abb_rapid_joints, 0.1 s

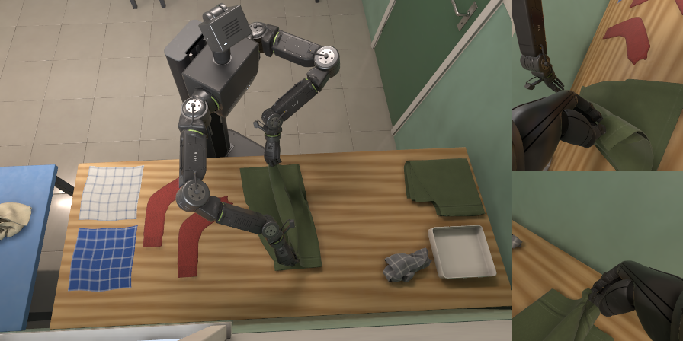R joints 92 62 -119 85 -141 37 -68, 630 -418 912, 35 23 -91, 70 -71 9, 0, tips 16 42 101, 19 52 106, 4 43 103, -10 42 102, -23 43 92. L joints 99 6 -109 120 52 -56 51, 356 -122 956, 22 15 -97, -29 95 8, 0, tips 14 -40 102, 18 -51 106, 3 -49 106, -11 -43 102, -23 -44 92. Torso joints 739. Base. Camera 595 -645 2217, -20 32 -92, 85 53 0
T_ROB_R: MoveAbsJ [92.0,61.7,-118.9,84.9,-141.1,36.5,-67.7], vmax, fine, tool0;
T_ROB_R: g_MoveTo 0.0;
T_ROB_R: Set_thumb [16.4,42.4,100.9];
T_ROB_R: Set_index [18.6,52.4,106.4];
T_ROB_R: Set_middle [4.4,43.1,103.1];
T_ROB_R: Set_ring [-10.3,41.9,102.2];
T_ROB_R: Set_little [-22.9,43.1,91.8];
T_ROB_L: MoveAbsJ [99.4,5.7,-109.1,119.6,52.5,-56.1,51.3], vmax, fine, tool0;
T_ROB_L: g_MoveTo 0.0;
T_ROB_L: Set_thumb [14.3,-39.9,101.6];
T_ROB_L: Set_index [18.0,-50.8,105.8];
T_ROB_L: Set_middle [2.9,-49.1,105.5];
T_ROB_L: Set_ring [-10.5,-42.8,102.2];
T_ROB_L: Set_little [-23.4,-43.9,91.7];
Set_torso [739.2];
Set_base [0.0,0.0,0.0];

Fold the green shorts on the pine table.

T_ROB_R: MoveAbsJ [89.1,65.0,-117.9,86.7,-146.9,33.9,-63.3], vmax, fine, tool0;
T_ROB_R: Set_thumb [18.4,70.6,80.5];
T_ROB_R: Set_index [16.6,25.5,93.7];
T_ROB_R: Set_middle [4.4,36.4,99.1];
T_ROB_R: Set_little [-22.8,43.0,91.8];
T_ROB_L: MoveAbsJ [95.7,0.9,-110.9,118.3,49.1,-56.7,52.1], vmax, fine, tool0;
T_ROB_L: Set_thumb [19.0,-70.2,80.3];
T_ROB_L: Set_index [16.3,-25.5,93.5];
T_ROB_L: Set_middle [4.1,-36.0,98.8];
T_ROB_L: Set_ring [-10.5,-42.7,102.2];
T_ROB_L: Set_little [-23.3,-43.9,91.7];
Set_base [-0.2,0.0,0.0];
